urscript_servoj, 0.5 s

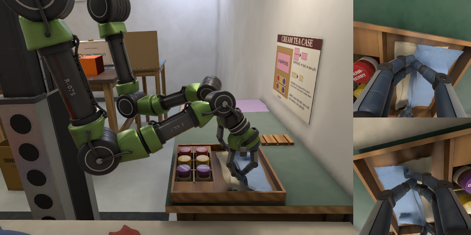R joints -18 3 107 -17 -74 -156, 527 -107 54, 0 -1 -100, -99 11 -1, 0, tips 0 1 144, 12 9 146, -12 3 146. L joints -23 3 108 -17 -74 -154, 511 73 53, 0 -1 -100, 100 7 0, 0, tips 0 8 146, 12 -3 147, -12 -1 146. Torso joints 670. Base. Camera 381 -751 487, -7 93 -35, 100 5 -5
servoj([-0.3187, 0.0579, 1.8725, -0.2894, -1.2849, -2.7244]) # right
rq_move(255) # right
set_thumb([0.000, 0.001, 0.144]) # right
set_index([0.012, 0.009, 0.146]) # right
set_middle([-0.012, 0.003, 0.146]) # right
servoj([-0.3982, 0.0482, 1.8826, -0.2972, -1.2975, -2.6876]) # left
rq_move(255) # left
set_thumb([0.000, 0.008, 0.146]) # left
set_index([0.012, -0.003, 0.147]) # left
set_middle([-0.012, -0.001, 0.146]) # left
set_torso([0.670])
set_base([0.000, 0.000, 0.0000])

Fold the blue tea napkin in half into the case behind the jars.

servoj([-0.3340, 0.0000, 1.8972, -0.3016, -1.2594, -2.7005]) # right
set_thumb([0.000, 0.020, 0.132]) # right
set_index([0.012, -0.007, 0.139]) # right
set_middle([-0.012, -0.013, 0.137]) # right
servoj([-0.4185, -0.0099, 1.9020, -0.3125, -1.2674, -2.6571]) # left
rq_move(254) # left
set_thumb([0.000, -0.016, 0.133]) # left
set_index([0.012, 0.017, 0.137]) # left
set_middle([-0.012, 0.016, 0.137]) # left
set_base([0.000, 0.000, 0.0001])
